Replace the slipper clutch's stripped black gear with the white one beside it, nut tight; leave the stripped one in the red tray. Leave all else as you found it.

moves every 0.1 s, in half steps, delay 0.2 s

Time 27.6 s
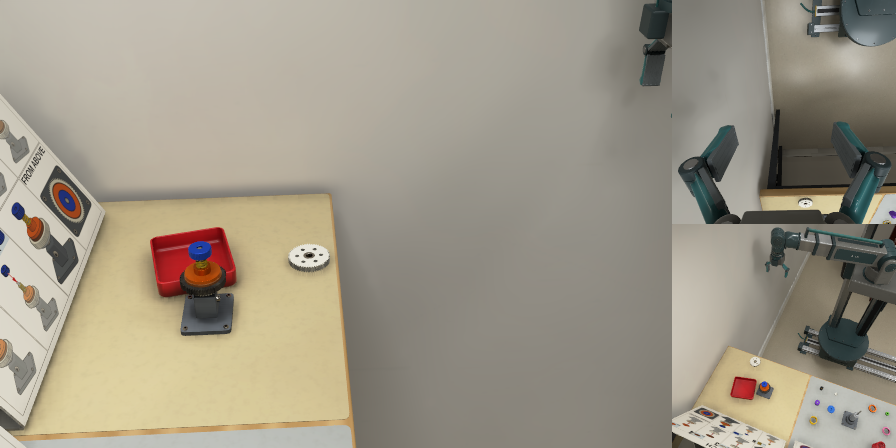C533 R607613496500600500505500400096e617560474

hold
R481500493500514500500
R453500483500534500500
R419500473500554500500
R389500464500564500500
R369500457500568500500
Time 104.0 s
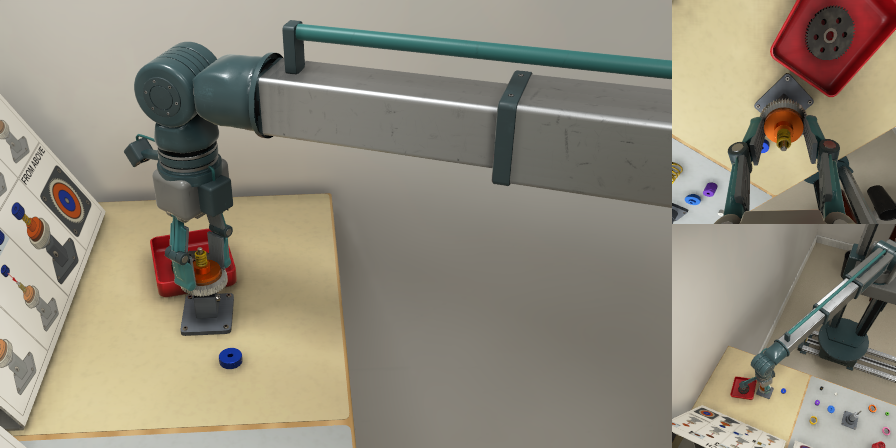C533 R460640446500600500563500578043e484583437

R500502500500500500510
R500502500500500500509
hold
hold
hold
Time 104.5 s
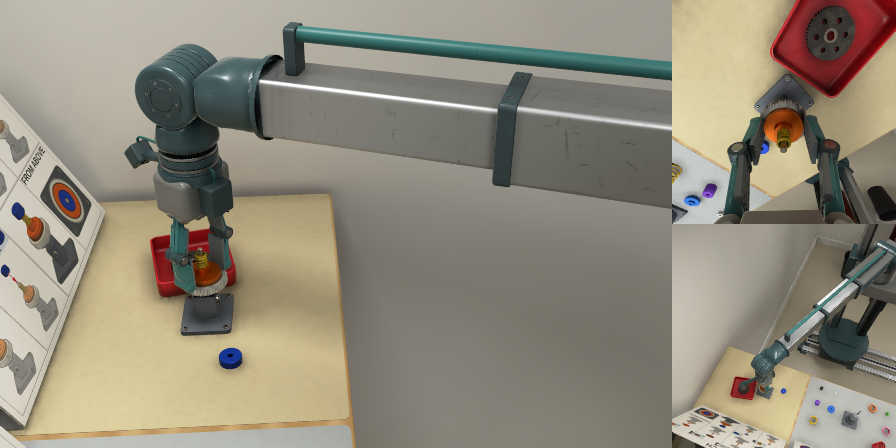C533 R460641446500600500563500578046e484583437

hold
R500490500
R500470500
R501446496
R504424489
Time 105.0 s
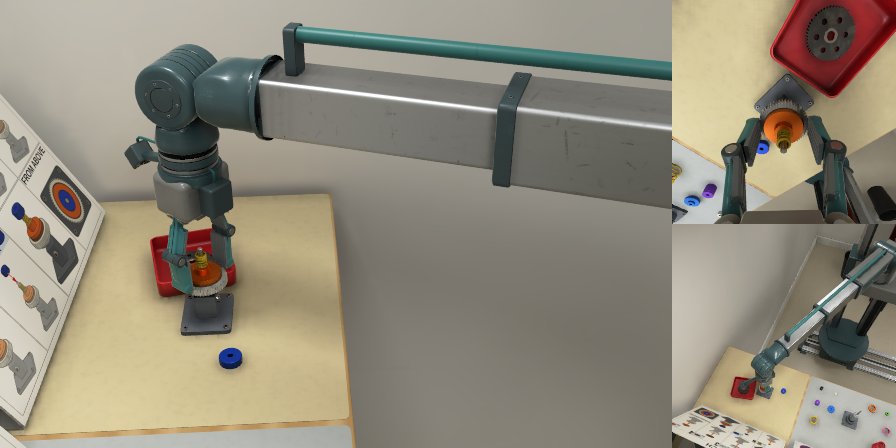C533 R460640446500600500563500578052e484583437

R513424469
R525440443
R535476419
R541518406500498500500
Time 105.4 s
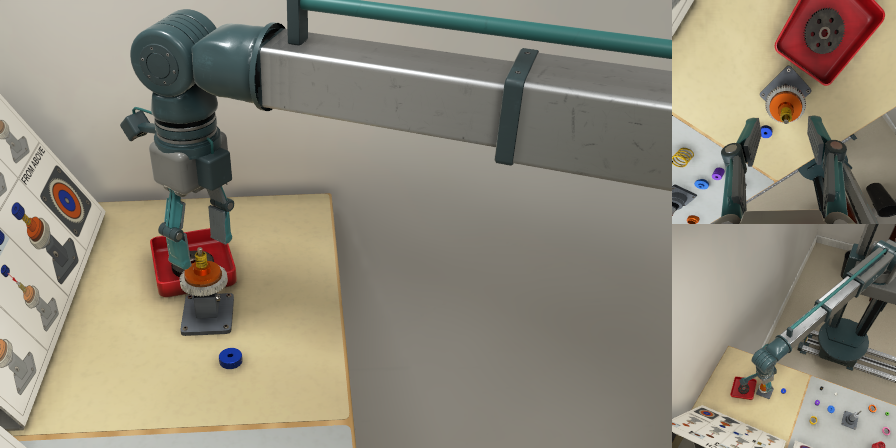C533 R461630444500600500563500578052e484575436

R538560413
R531594428
R521608452
R512602474
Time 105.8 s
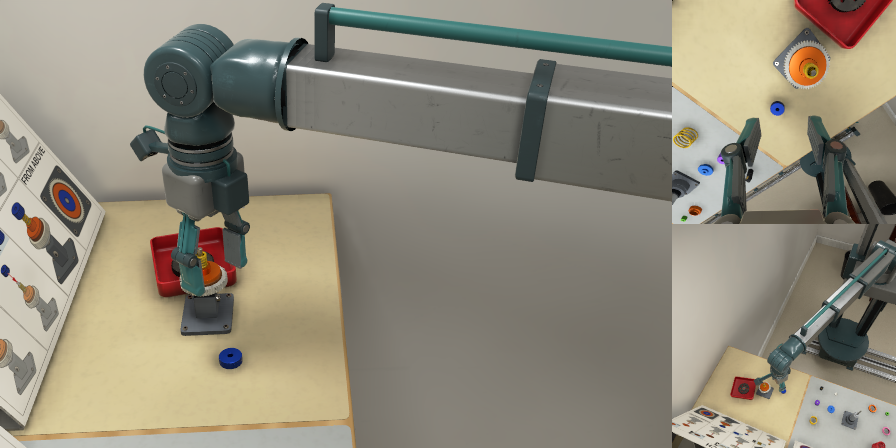C533 R467632430500600500562500578052e490574424

R506580487500498498500
hold
R500522498
hold
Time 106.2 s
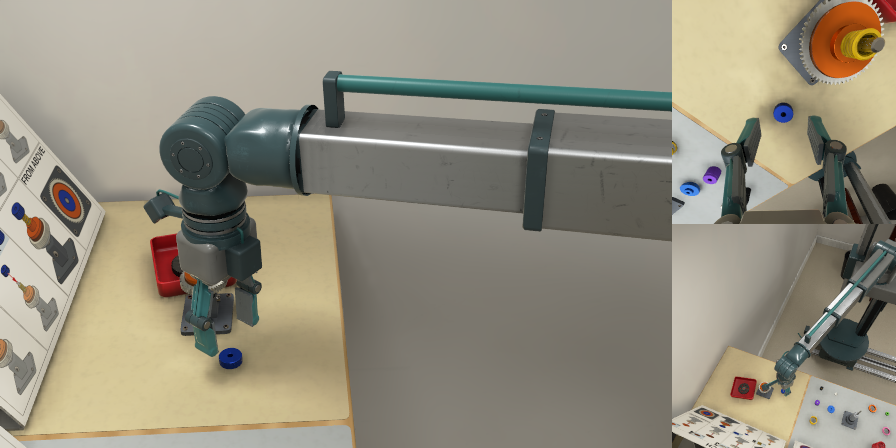C533 R469648426500600500562500579052e493588418

R500502500
hold
hold
R500516500500500500490
R500530500
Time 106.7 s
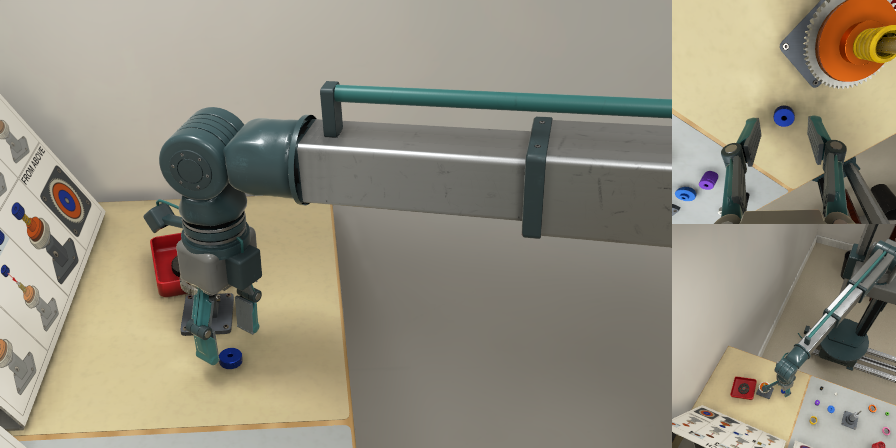C533 R469649425500600500561499579052e493591418

R500536500
R500532500
R500520500
hold
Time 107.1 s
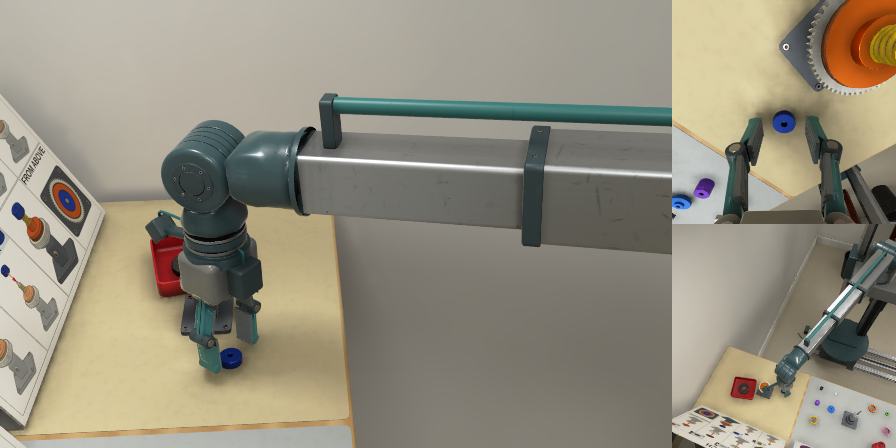C533 R469653425501600500561499579042e493594418

hold
hold
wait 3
R500500500500500500460
R500500500500500500460
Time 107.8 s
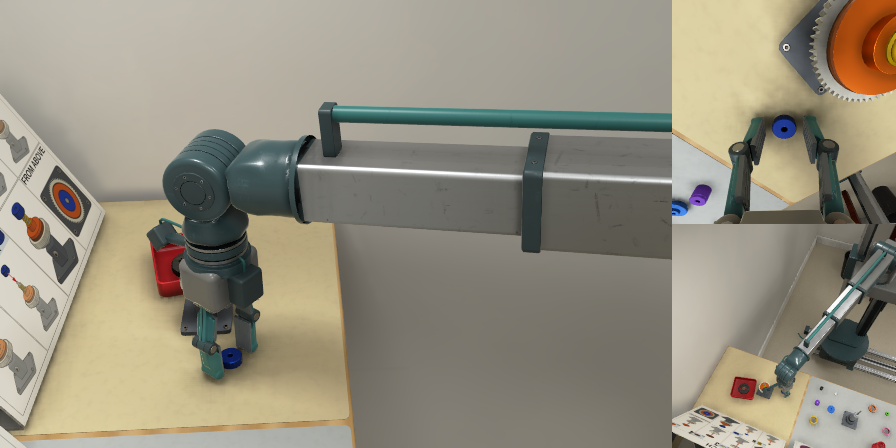C533 R469655425500600500561499579042e493596418

R500500500500500500460
hold
R500500500500500500466
hold
hold
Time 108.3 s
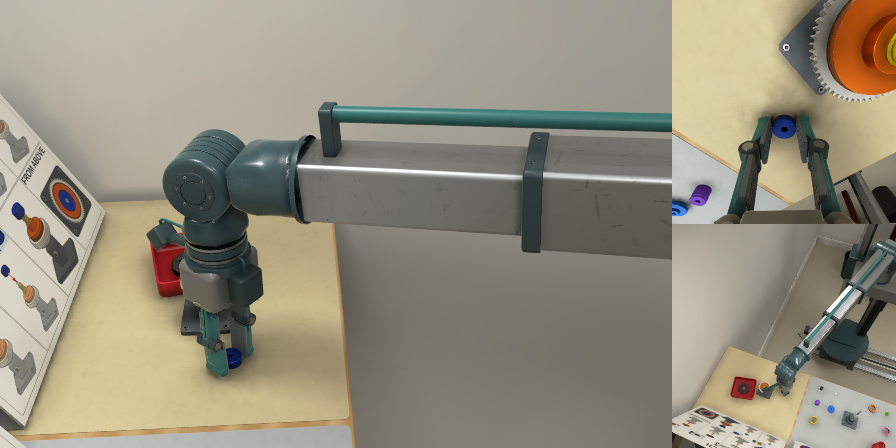C533 R469655425500600500561499579025e493596418

hold
R500486500
R500462502
R499430504
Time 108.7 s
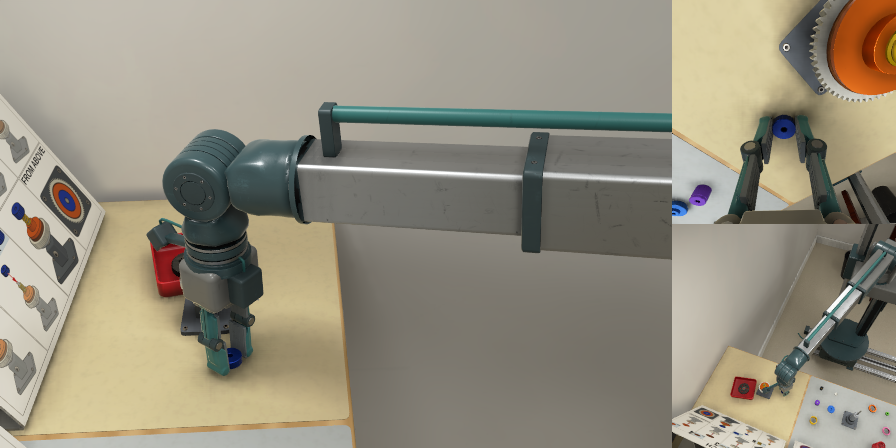C533 R469655425500600500561499579024e493596418

R498400511
R491386522
R484382537
R473398559
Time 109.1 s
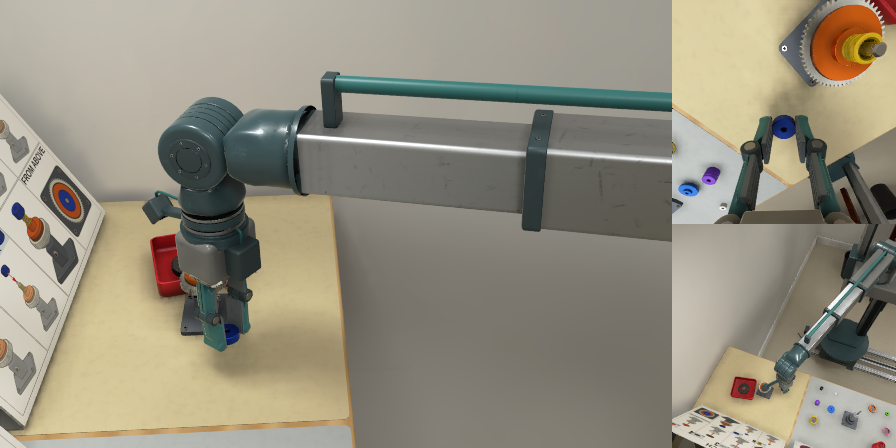C533 R469644426500600500561500579024e493589418

R463422583
R459454594
R460482590
R471498568
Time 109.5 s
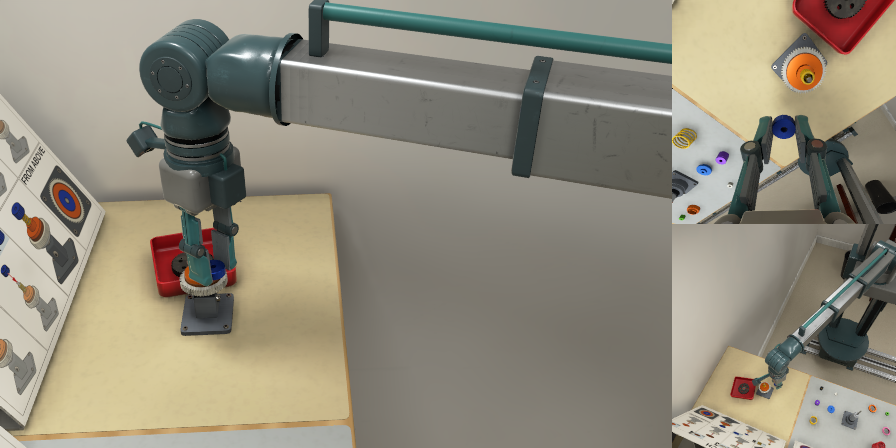C533 R465629435500600500561500579024e489574425

R482502539
R493502517500500502500
hold
hold
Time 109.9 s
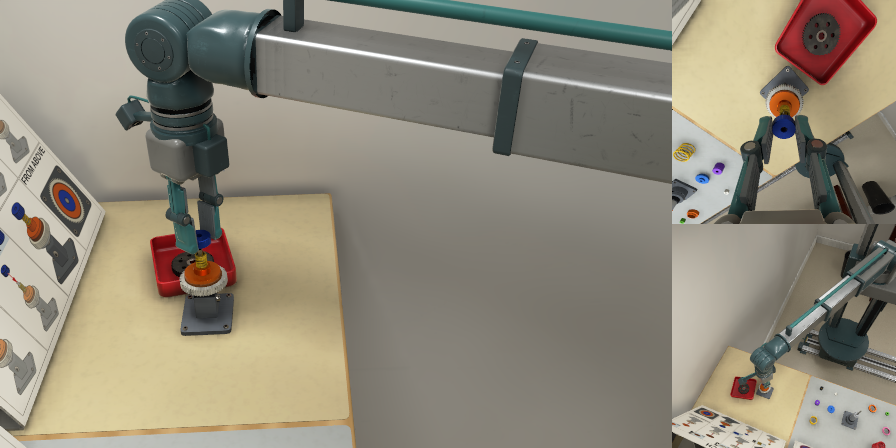C533 R460628446501600500561500579024e483572436

hold
R500506500
R500512500
R500516500
R500516500
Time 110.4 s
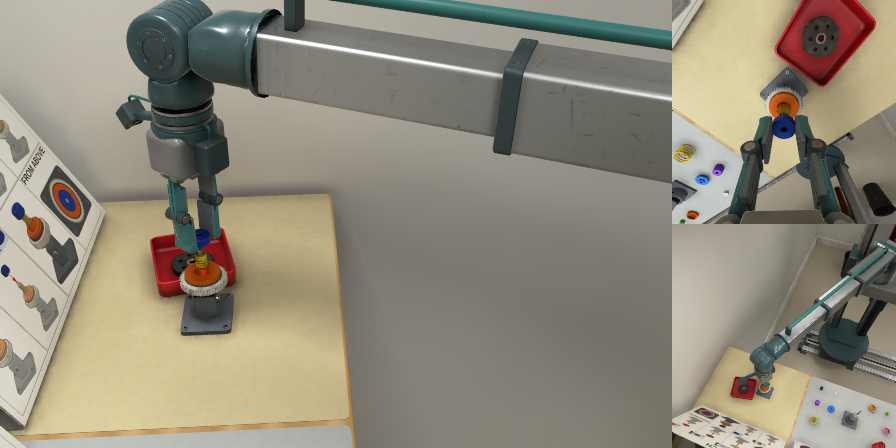C533 R460628446500600500561500579024e483572437

R500514500
R500510500500508500500
R500506500500546500500
R500502500500592500500
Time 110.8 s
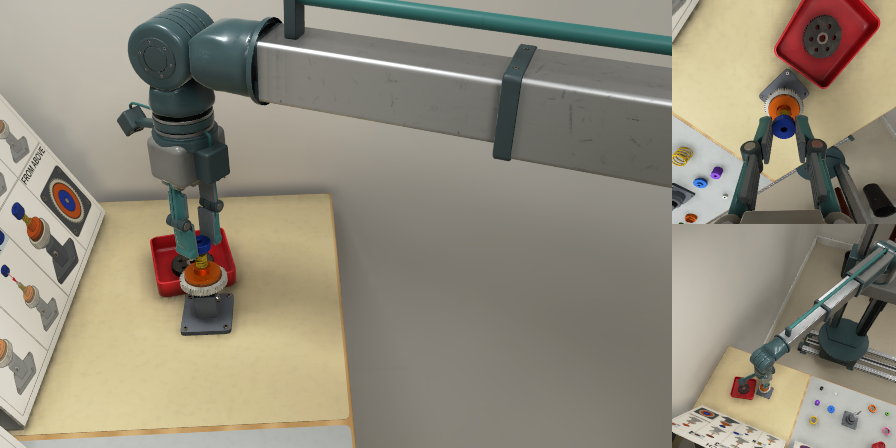C533 R460630446500600500561500579024e483574437

R500502500500630500500
R500502500500648500500
R500502500500652500500
R500502500500654500500
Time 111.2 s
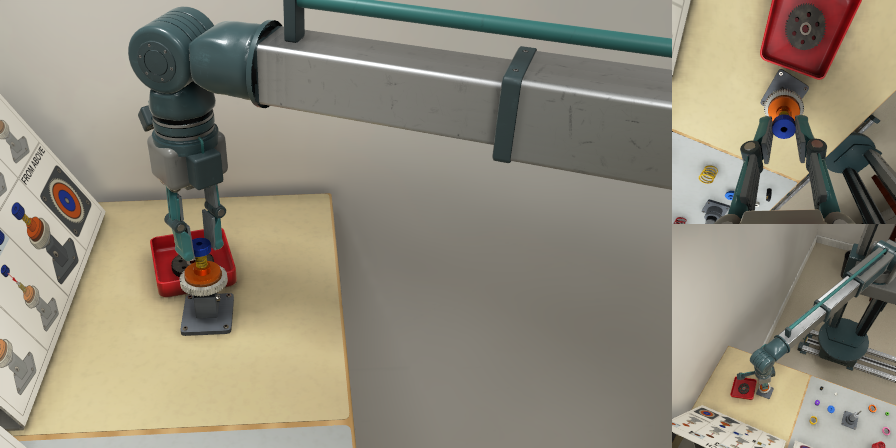C533 R460631446500600500585500552024e483575437

R500502500500656500500
R500502500500656500500
R500502500500656500500
R500502500500656500500
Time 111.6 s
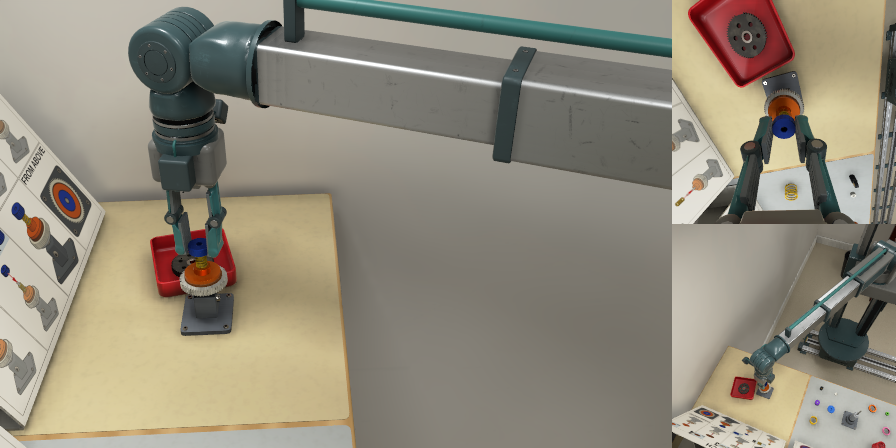C533 R460631446500600500596500473024e483575437

R500502500500656500500
R500502500500656500500
R500502500500656500500
R500502500500656500500
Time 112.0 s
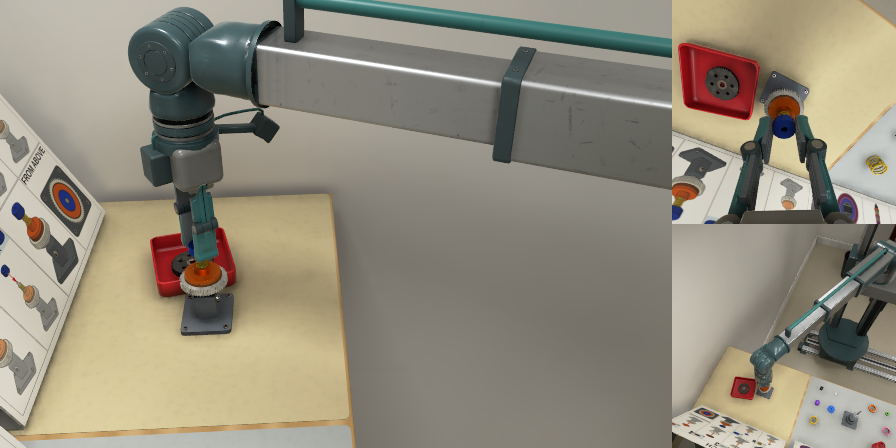C533 R460631446500600500544500410024e483575437

R500502500500656500500
R500502500500656500500
R500502500500656500500
R500502500500656500500
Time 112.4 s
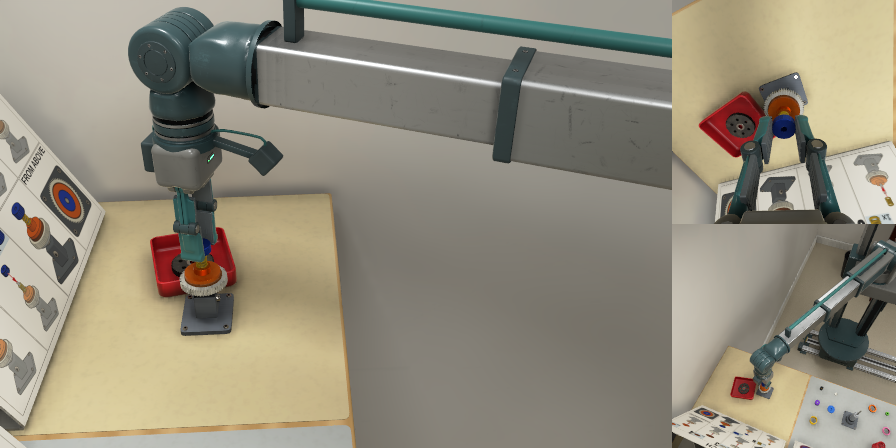C533 R460631446500600500463500407024e483575437

R500502500500656500500
R500500500500656500500
R500500500500656500500
R500500500500658500500
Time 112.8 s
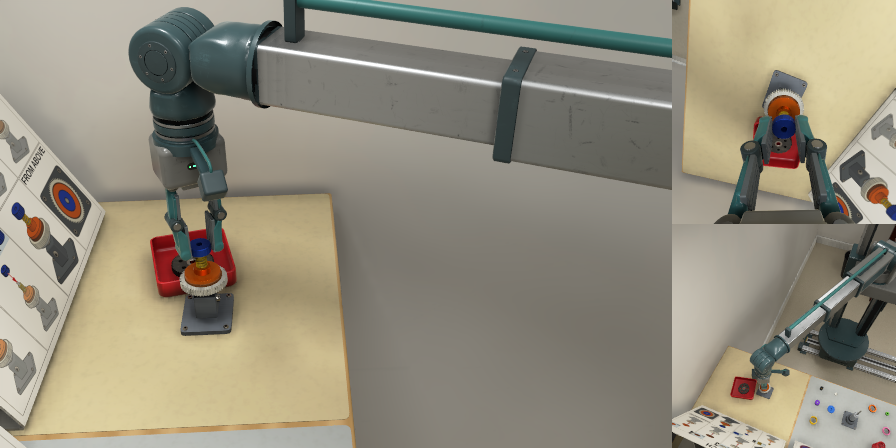C533 R460631446500600500406500465024e483575437

R500500500500658500500
R500500500500656500500
R500500500500656500500
R500500500500648500500
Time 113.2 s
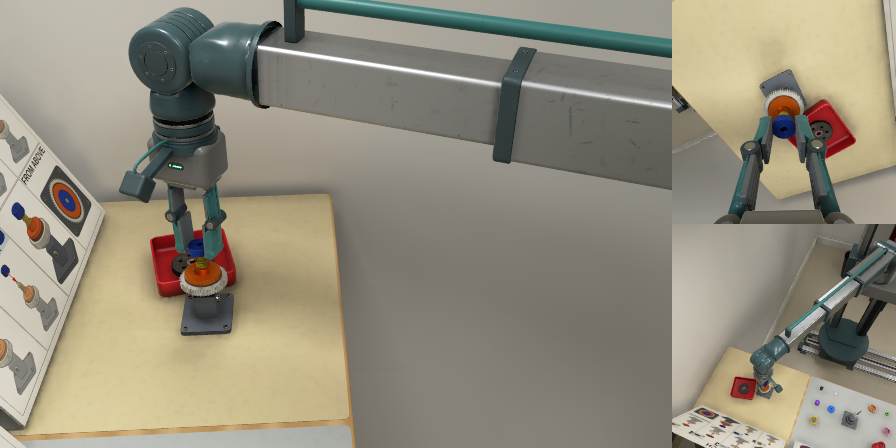C533 R460631446500600500412500547024e483575437

R500500500500610500500
hold
hold
hold
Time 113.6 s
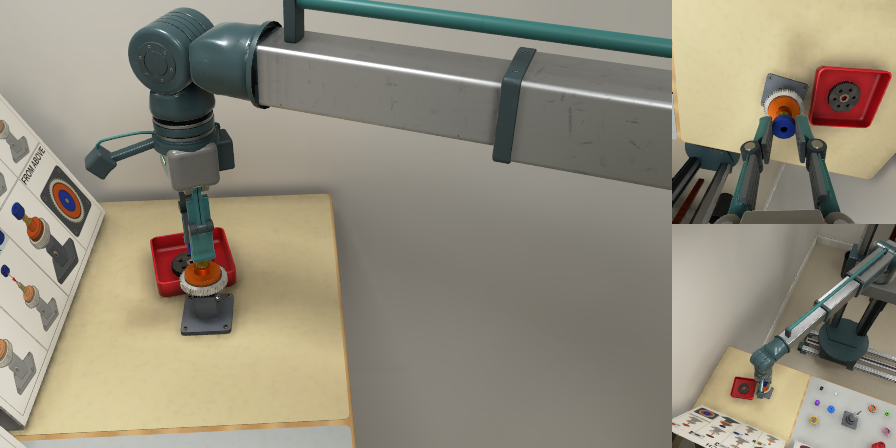C533 R460631446500600500470500595024e483575437

hold
R500500500500502500500
hold
hold
hold
